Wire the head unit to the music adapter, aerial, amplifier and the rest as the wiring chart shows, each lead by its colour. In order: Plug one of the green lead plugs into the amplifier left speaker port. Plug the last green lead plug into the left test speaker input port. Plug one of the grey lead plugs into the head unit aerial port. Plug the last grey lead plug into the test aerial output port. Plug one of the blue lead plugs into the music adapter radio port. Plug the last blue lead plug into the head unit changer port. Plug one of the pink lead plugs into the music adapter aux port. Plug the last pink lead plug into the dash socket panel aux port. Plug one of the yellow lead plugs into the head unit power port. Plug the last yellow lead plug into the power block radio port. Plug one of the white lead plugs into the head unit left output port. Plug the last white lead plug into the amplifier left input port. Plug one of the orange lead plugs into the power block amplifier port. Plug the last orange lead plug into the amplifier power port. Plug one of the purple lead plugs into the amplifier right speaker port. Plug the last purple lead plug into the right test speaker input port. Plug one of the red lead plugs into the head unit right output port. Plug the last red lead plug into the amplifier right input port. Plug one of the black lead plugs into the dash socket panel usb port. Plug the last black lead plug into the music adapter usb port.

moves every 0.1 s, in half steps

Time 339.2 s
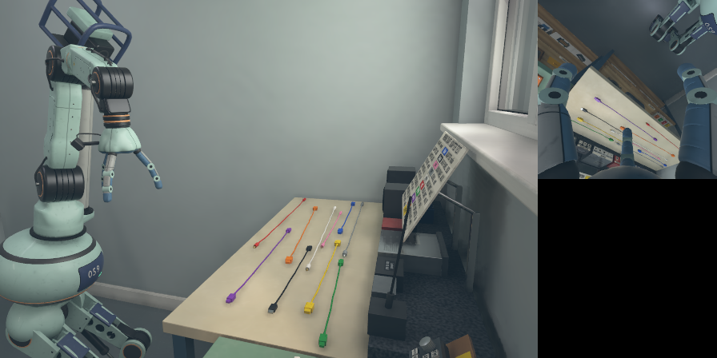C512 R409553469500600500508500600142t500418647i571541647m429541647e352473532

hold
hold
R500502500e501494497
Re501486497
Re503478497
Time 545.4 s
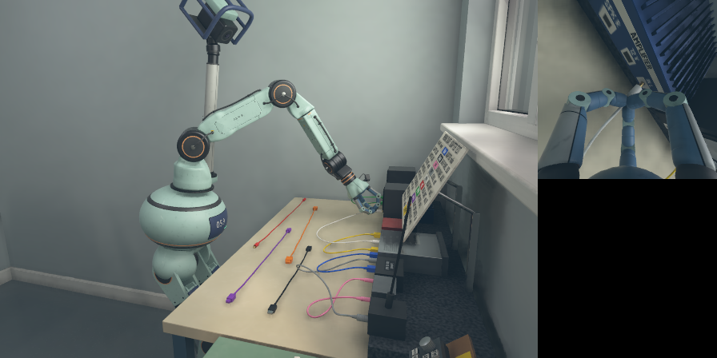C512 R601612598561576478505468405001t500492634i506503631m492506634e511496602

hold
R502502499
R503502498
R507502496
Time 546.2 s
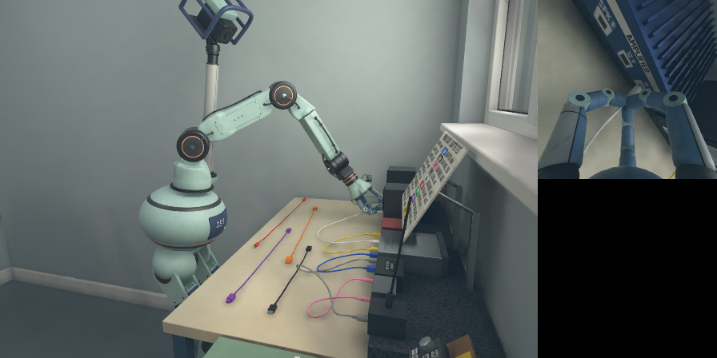C512 R603613597560577478505468405001t500491634i505503631m492506634e511497601

R517500493
R519500492
R521502491
R519502492
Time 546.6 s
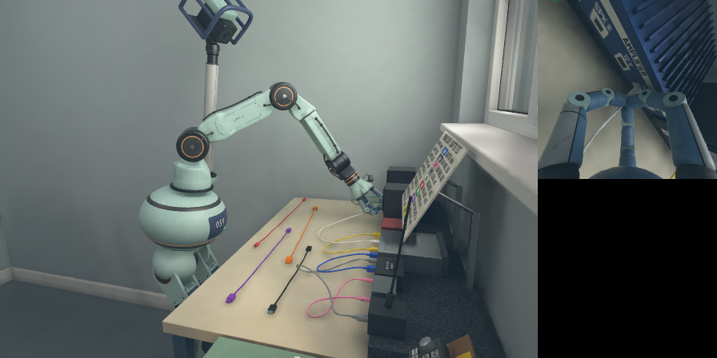C512 R604613597560577478505468405001t500491633i505503630m491505634e512498601

R522502490
R504504499500500500500
R502502499
hold
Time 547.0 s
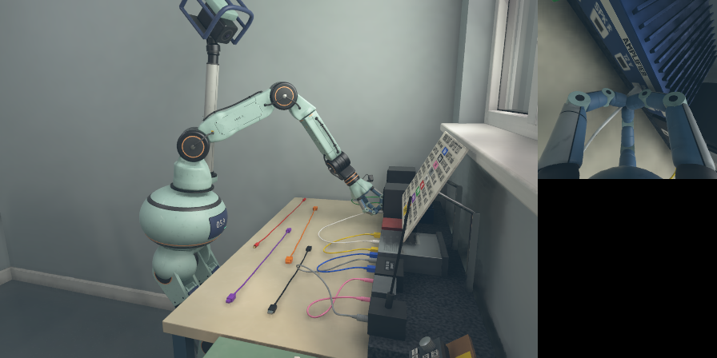C512 R604613597560577478505468405001t500491633i505503630m491506634e512498601

hold
hold
hold
R513500494499500498500
R516500492
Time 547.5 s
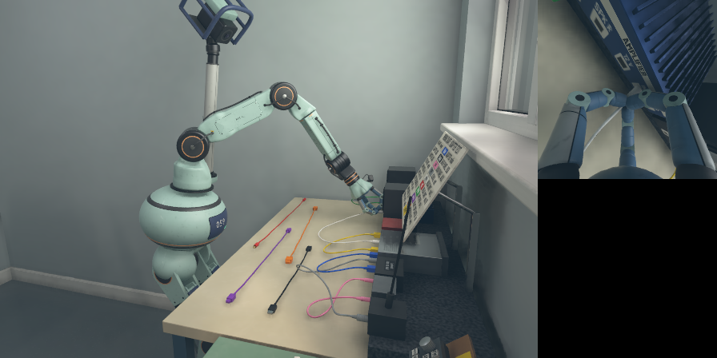C512 R604612597560576478506468405001t500491633i505503630m491506634e512498601

R510500493t500505496i498498498m508495494
R503502498t500499498i504502501m501499497
R500502500t500494499i508504502m496502499
Rt500494500i508505503m495503500
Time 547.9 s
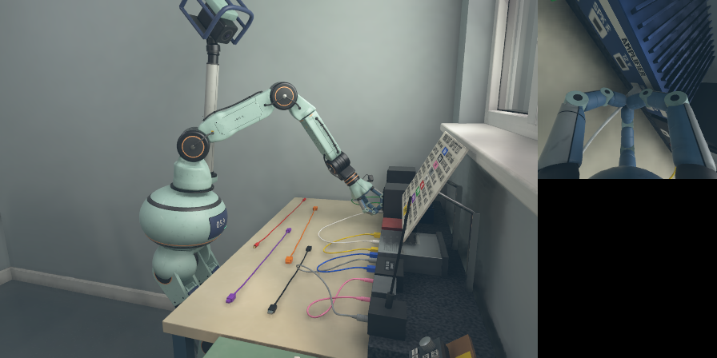C512 R604612597561576477505468406004t500489632i507504630m491506632e512498601

R496500501t500495500i508505503m495503500
R494496502t500498500i505503502m498501500
R489484505
R481474508i502501501
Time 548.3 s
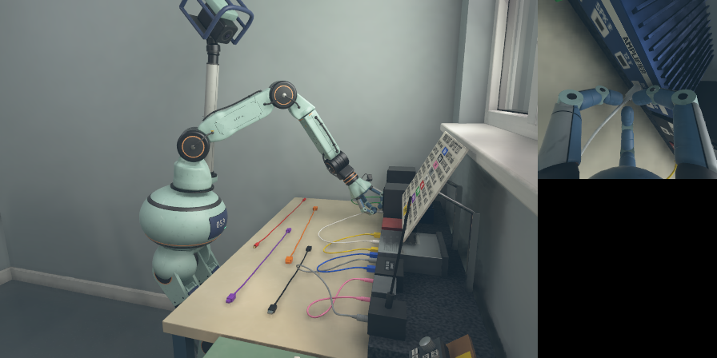C512 R603611597561576477505468405016t500484632i514508633m486508632e511496601

R467460512501504502500i499500500
R453450512501512502500i499499500
R433454489501522502500
R417468459499532503500
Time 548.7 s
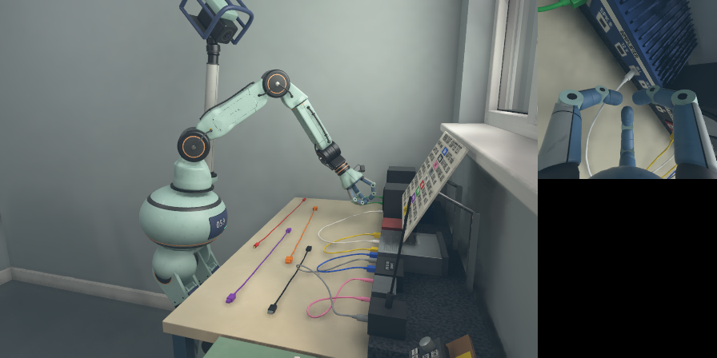C512 R592601598558576473497469405016t500484632i514508633m487508632e504485602

R412484436499540503500
R409494421502546503500
R410500415502550503500
R409500414501550504500
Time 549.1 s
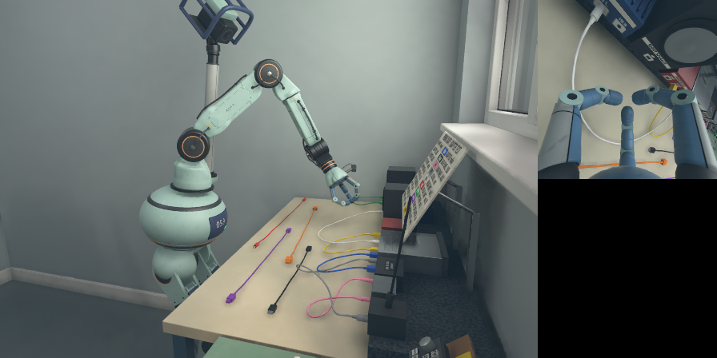C512 R573599581546578457467470411015t500484632i514508633m487508632e498477598

R409502414501552504500
R411502413502554503500
R412502414502554503500
R411502413502554503500
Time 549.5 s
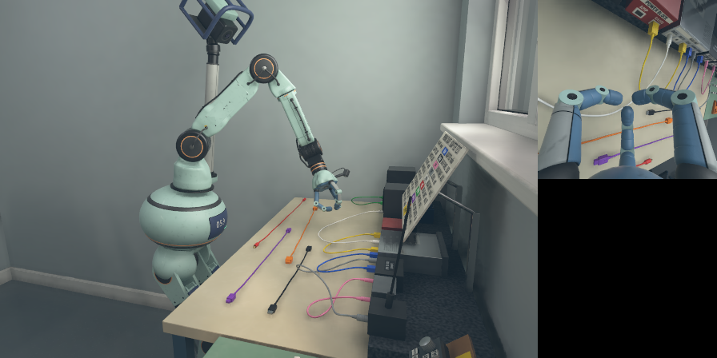C512 R553599562525579444436470429015t500484632i514508633m487508632e495474592

R410500411502554503500
R410500411502552503500
R411504413501550502500
R415508415503548501500
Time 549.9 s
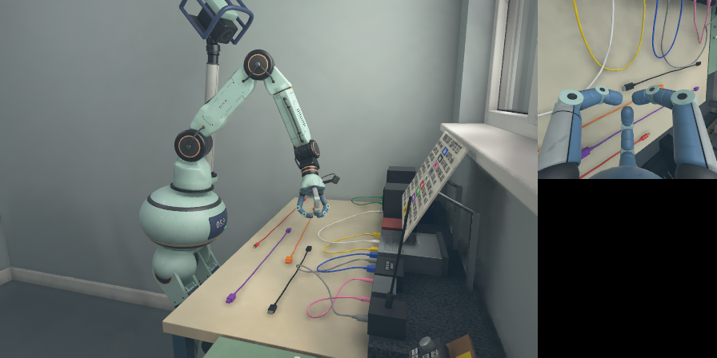C512 R533599543502581441415471457015t500484632i514508633m487508632e492472583

R419518422503542501500
R429526429501536502500
R442536442501530502500
R456542455500524500500
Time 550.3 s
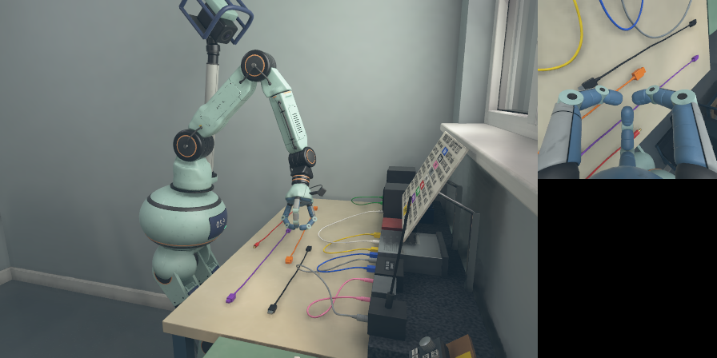C512 R517605528486582444406471482015t500484632i514508633m487508632e492474573

R467540469
R477536479500504500500
R489520491
hold
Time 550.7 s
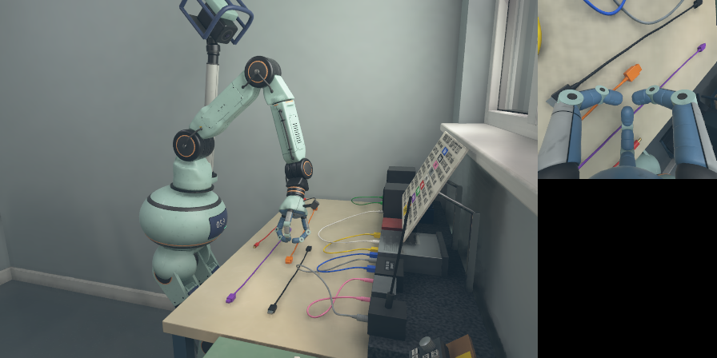C512 R512612523482582445405471487015t500484632i514508633m487508632e495479568

R500500500
hold
R499502498
R500512486500502500500
